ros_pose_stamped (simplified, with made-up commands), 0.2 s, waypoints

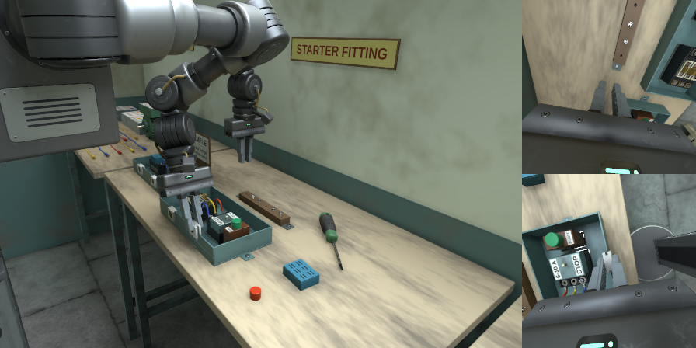R 283 -122 881, -3 -35 -94, -100 7 1, 12. L 550 41 938, 1 0 -100, -100 7 0, 13. Camera -48 -738 1272, 60 71 -36, 77 -64 2
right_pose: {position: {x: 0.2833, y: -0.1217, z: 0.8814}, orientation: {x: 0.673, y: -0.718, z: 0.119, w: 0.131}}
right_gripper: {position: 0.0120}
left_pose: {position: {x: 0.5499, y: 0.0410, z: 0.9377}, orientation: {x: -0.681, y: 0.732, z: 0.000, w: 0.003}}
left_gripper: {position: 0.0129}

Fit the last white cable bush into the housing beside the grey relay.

right_pose: {position: {x: 0.2834, y: -0.1217, z: 0.8682}, orientation: {x: 0.673, y: -0.719, z: 0.116, w: 0.129}}
right_gripper: {position: 0.0000}
left_pose: {position: {x: 0.5507, y: 0.0407, z: 0.9375}, orientation: {x: -0.681, y: 0.732, z: 0.000, w: 0.003}}
